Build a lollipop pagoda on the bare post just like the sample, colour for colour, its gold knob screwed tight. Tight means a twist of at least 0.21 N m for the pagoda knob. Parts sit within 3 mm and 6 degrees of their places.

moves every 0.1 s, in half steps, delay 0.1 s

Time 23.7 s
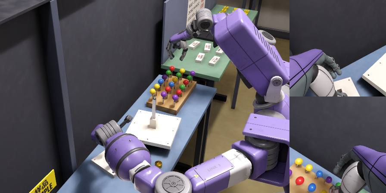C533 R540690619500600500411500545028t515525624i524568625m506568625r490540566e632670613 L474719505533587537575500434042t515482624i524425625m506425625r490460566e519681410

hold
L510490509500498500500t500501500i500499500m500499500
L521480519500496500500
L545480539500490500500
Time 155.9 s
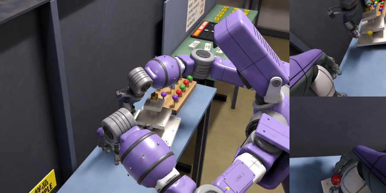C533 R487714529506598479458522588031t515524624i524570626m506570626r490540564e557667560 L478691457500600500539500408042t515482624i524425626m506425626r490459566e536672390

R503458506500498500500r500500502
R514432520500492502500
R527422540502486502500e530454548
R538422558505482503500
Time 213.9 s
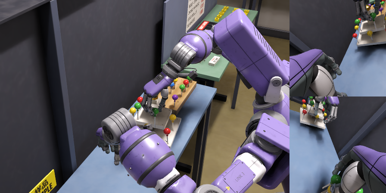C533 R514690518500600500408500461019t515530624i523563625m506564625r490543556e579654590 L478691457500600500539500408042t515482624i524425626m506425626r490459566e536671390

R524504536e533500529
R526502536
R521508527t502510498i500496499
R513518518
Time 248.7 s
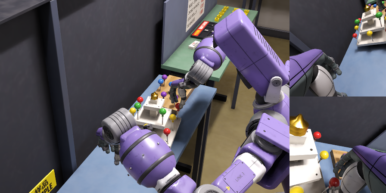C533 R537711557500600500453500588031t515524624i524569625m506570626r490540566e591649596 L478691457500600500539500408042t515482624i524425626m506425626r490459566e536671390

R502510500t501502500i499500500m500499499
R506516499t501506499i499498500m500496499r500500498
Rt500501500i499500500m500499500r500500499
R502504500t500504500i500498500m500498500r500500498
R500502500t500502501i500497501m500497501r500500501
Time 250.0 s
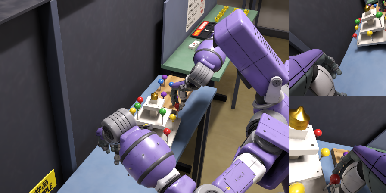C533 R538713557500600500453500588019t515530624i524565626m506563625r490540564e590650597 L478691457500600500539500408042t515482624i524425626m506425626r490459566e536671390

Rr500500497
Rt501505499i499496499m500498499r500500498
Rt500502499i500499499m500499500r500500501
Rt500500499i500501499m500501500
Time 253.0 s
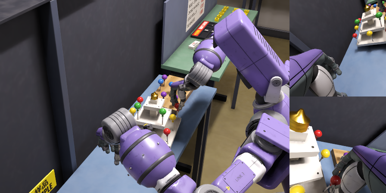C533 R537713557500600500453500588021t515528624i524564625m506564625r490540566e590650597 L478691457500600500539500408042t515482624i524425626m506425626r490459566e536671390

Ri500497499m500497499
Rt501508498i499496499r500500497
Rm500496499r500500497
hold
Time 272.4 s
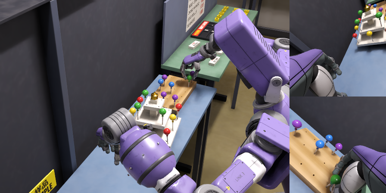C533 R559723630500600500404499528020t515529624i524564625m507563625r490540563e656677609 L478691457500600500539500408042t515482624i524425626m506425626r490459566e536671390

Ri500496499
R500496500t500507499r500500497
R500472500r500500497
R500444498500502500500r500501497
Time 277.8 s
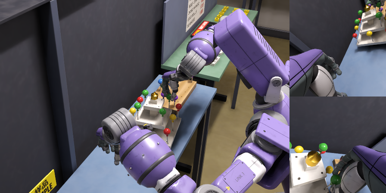C533 R528698551499600500453499588020t514528624i524563625m507563625r490542559e584646590 L478691457500600500539500408042t515482624i524425626m506425626r490459566e536671390

Rr500500501
Rt500503500i500499500m500498500
Rt500501500m500499500
Rt500499500i500501500m500501500
Ri500501500m500502500
Rt500498500i500503500m500503500
Rt500498500i500503500m500503500
Rt500497500i500504500m500504500
Rt501498500i500503500r500499503
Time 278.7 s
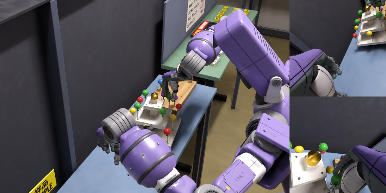C533 R528698551499600500453499588026t514526624i524566625m507567625r490542560e584646590 L478691457500600500539500408042t515482624i524425626m506425626r490459566e536671390

Rr500499504
Ri500501500r500499505
Ri500501500
Rr500500502
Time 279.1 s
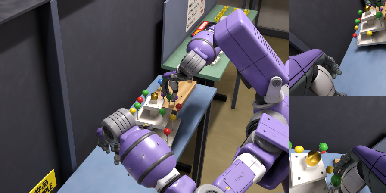C533 R528698551499600500453499588030t515524624i524569625m507569625r490540564e584646590 L478691457500600500539500408042t515482624i524425626m506425626r490459566e536671390

hold
Rm499501500
hold
R500498500
R500492500
R500484500
R498468498500498500500
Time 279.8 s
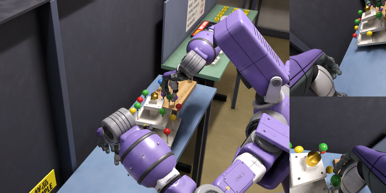C533 R528697551499600500453499588031t515524624i524570625m506570625r490540566e584645590 L478691457500600500539500408042t515482624i524425626m506425626r490459566e536671390

R492456499500494500500
R480460499498482498500e512484500
R467472499493470497500
R462484500493464497500
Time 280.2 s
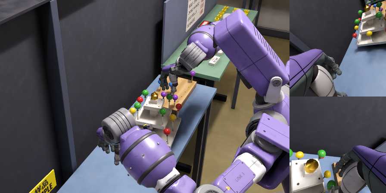C533 R525690551500600499445500584031t515524624i524570625m506570625r490540566e586642590 L478691457500600500539500408042t515482624i524425626m506425626r490459566e536671390

R462488502491462497500
R464492504492462499500
R466496506492462499500
R467500508491462497500
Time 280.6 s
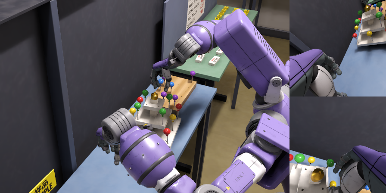C533 R518687551502600494425506566031t515524624i524570625m506570625r490540566e587646593 L478691457500600500539500408042t515482624i524425626m506425626r490459566e536671390

R467504508491462497500
R469506509494462499500e504520513
R471506507494462499500e502518510
R470508505491464497500
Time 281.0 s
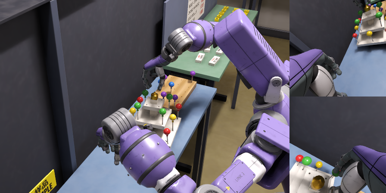C533 R511688552507599490410510542031t515524624i524570625m506570625r490540566e588651595 L478690458500600500539500408042t515482624i524425626m506425626r490459566e536671390

R470510505491462497500
R470510503491462497500
R472508501492462499500
R471508499491462497500
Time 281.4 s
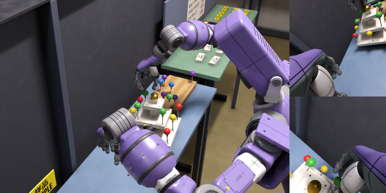C533 R505690553512598486402515516031t515524624i524570625m506570625r490540566e585657595 L478691457500600500539500408042t515482624i524425626m506425626r490459566e536671390

R471510497493462497500
R471512497493462497500
R473510495492462499500
R473512495491462497500
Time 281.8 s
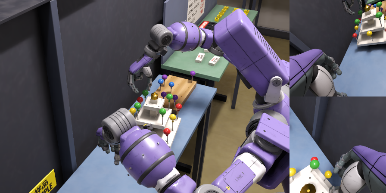C533 R499692552518597485402517488031t515524624i524570625m506570625r490540566e579662592 L478691457500600500539500408042t515482624i524425626m506425626r490459566e536671390

R472514493491462497500
R470516493493462497500e462514466
R472520493493462497500e460512458
R474522492494462499500e460514454
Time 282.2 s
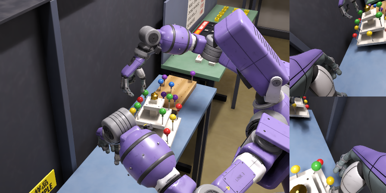C533 R494694551524596486410517461031t515524624i524570625m506570625r490540566e571665585 L478690458500600500539500408042t515482624i524425626m506425626r490459566e536671390

R477526494494462499500e459516448
R479530495493462497500
R483536495493464497500
R487538496493468497500
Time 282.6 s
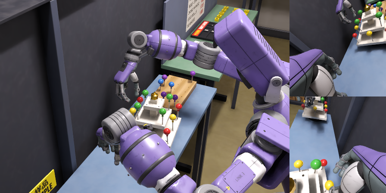C533 R489700550530595488424516437031t515524624i524570625m506570625r490540566e562668572 L478691457500600500539500408042t515482624i524425626m506425626r490459566e536671390

R493534497496474499500
R500520498498484500500
hold
hold
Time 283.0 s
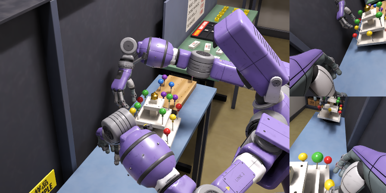C533 R488706549532594490435514425031t515524624i524570625m506570625r490540566e557669561 L478691457500600500539500408042t515482624i524425626m506425626r490459566e536671390

hold
R502510500t500501500i500499500m500498500
R506522499500500498500t500504499m500498499
R510530500t500501500m500499500
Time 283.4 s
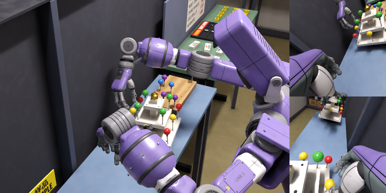C533 R489707549532594490435514425030t515525624i524569625m506569625r490540566e558671565 L478691457500600500539500408042t515482624i524425626m506425626r490459566e536671390

R510528498t500503500m500499500
R508522499t501506499i499497499m500497499r500500498
R506516499t500501500i500499500m500498500r500500501
Rt500503500i500497500m500496500r500500501
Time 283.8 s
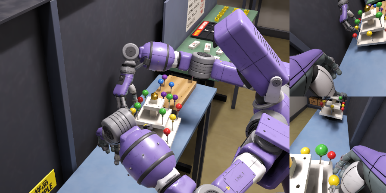C533 R491712549533594490436515425023t515529624i524567625m506567624r490540565e560675570 L478691457500600500539500408042t515482624i524425626m506425626r490459566e536671390

R502504500i500498501
Ri500496500m500496500
Rt500498500i500501500m501496500
Rm501496500
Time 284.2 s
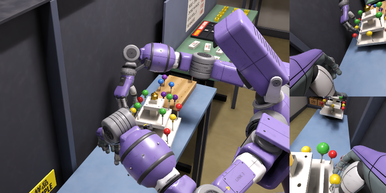C533 R491713549533594490435514425020t515529624i524565625m506563625r490540566e561675571 L478691457500600500539500408042t515482624i524425626m506425626r490459566e536671390

Rt500501500i500499500m500501500
Rt500506499i499496499m500500499r500500498
Rt501509498i499494499m499499499r500500497
hold
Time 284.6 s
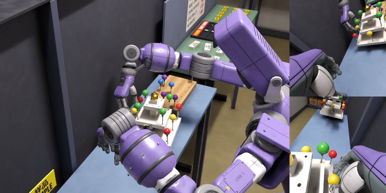C533 R491713549533594490435514425019t515530624i524565625m506562625r490540565e561675571 L478691457500600500539500408042t515482624i524425626m506425626r490459566e536671390

Rr500500497
Rt500504499i500496499
Rt500501500i500499500r500500501
Rt500499500i500501500m500501500
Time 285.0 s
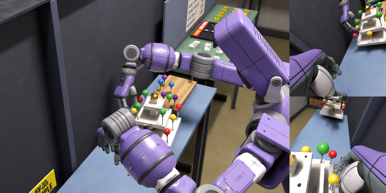C533 R491713549533594490435514425017t515531624i524566625m506560624r490541562e561675571 L478691457500600500539500408042t515482624i524425626m506425626r490459566e536671390

Rt500498500m500502500
Rt500498500i500502500m500503500
Rt500497500i500503500m500504500
hold
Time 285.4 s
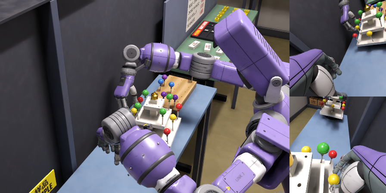C533 R491713549533594490435514425022t515529624i524567626m506563624r490540564e561675571 L478691457500600500539500408042t515482624i524425626m506425626r490459566e536671390

Rt500497501i500501500m500505501r500500501
hold
Rt500498500m501503501r500500502
hold
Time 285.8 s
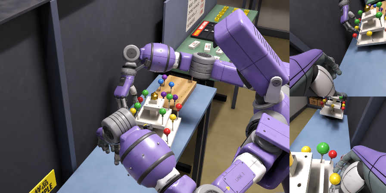C533 R491713549533594490435514425029t514525625i524569626m506568625r490540565e561675571 L478691457500600500539500408042t515482624i524425626m506425626r490459566e536671390

R500498500m500501500
R498496500m500501500
R496490501
R496488501
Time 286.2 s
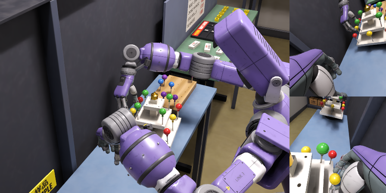C533 R491712549533594490435514425030t514525624i524569626m506569625r490540566e560674570 L478691457500600500539500408042t515482624i524425626m506425626r490459566e536671390

hold
R500498500
hold
hold
R501508496t501502500i500498500m500499500
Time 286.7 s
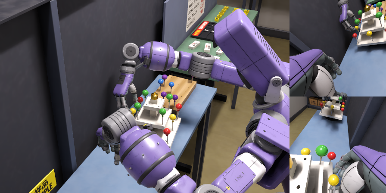C533 R490711549533594490435514425030t514525624i524569626m506569625r490540566e560674569 L478691457500600500539500408042t515482624i524425626m506425626r490459566e536671390

R503514493t501506499i499496499m500497499r500500498
R503512495t501501500i500498500m500499500r500499500
R502504498500500502500t500500501i500497500m500498500
Rt500502501i500496501m500496501r500500501
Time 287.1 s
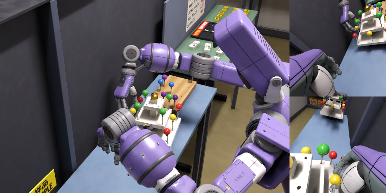C533 R491713548533594490435514425025t515527624i524566625m506567625r490540566e561675571 L478691457500600500539500408042t515482624i524425626m506425626r490459566e536671390

R500502500i500495500
Rt500505500i500494500m500495500
Rt500501500i500499500m500494500
Ri500499499m500497499
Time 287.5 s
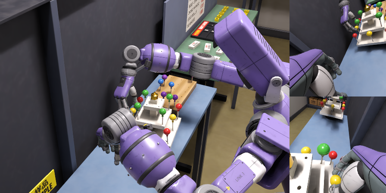C533 R491713548532594490435514425020t515528625i524563626m506563626r490540566e561676572 L478691457500600500539500408042t515482624i524425626m506425626r490459566e536671390

Rt500507498i499496499
Rt500512497i499494498m500498498r500500497
Rt500510498i499495499m500498499
Rt501508498r500500497
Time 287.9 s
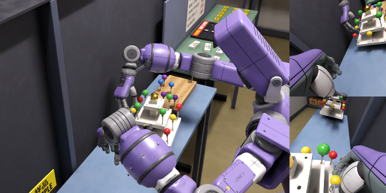C533 R491713548532594490435514425019t515529625i524562626m506563625r490540564e561676572 L478691457500600500539500408042t515482624i524425626m506425626r490459566e536671390

Rr500500497
R502500500498500502500
R507496503494500511500r500500497
R511492506490500522500e542516568
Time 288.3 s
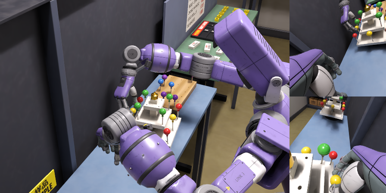C533 R491713548529595489435511425019t515529625i524563626m506563626r490540561e563677575 L478691457500600500539500408042t515482624i524425626m506425626r490459566e536671390

R511492506491500518500
Rt501509498i499494498m500496498r500501499
Rr500501498
R498500498498500500500
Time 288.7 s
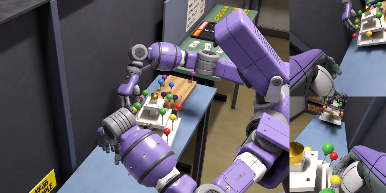C533 R492712548522596485434503425019t515529625i524562626m507563625r490541559e567678582 L478691457500600500539500408042t515482624i524425626m506425626r490459566e536671390

R500500500i499495499r500501499
R500504500t501506499i499496499m500498499
R498506500r500500501
R498506500r500500502
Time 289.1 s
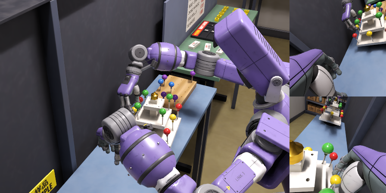C533 R492713548522596484434502425019t515529625i524562626m507563625r490542558e567679582 L478691457500600500539500408042t515482624i524425626m506425626r490459566e536671390

hold
hold
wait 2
Rt500503499i500498499m500499499
Rt499500500i500499500m500499500
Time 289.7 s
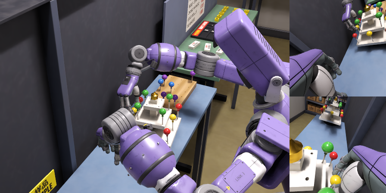C533 R492713549522596484434502425020t515528625i524563626m507563625r490542559e567679582 L478691457500600500539500408042t515482624i524425626m506425626r490459566e536671390

Rt500499500i500501500m500501500
Rt500498500i500502500m500502500
Rt500498500i500503500m500503500
Rt500497500i500503500m500503500
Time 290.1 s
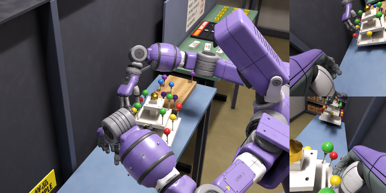C533 R492713548522596484434502425024t515526625i524565626m507565625r490542559e567679582 L478691457500600500539500408042t515482624i524425626m506425626r490459566e536671390

Rt500496500i500506500m500505500r500499502
Rt500498500r500499504
Rr500499505
Ri500501500r500499504
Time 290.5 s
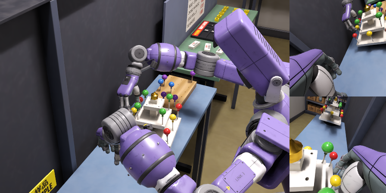C533 R492713548522596484434502425032t515523625i524570626m507570625r490541563e567679582 L478691457500600500539500408042t515482624i524425626m506425626r490459566e536671390

R500488500
R498464502
R497454521502504502500r500500501
R495460554505510503500
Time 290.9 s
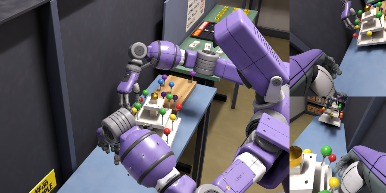C533 R492708550521596484434502425032t515523625i524570626m507570625r490540565e567676581 L478691457500600500539500408042t515482624i524425626m506425626r490459566e536671390

R508474584507518507500
R534484594510524509500e568492576
R560488591512528508500t500502500i500498500m500499500
R577490584512530508500
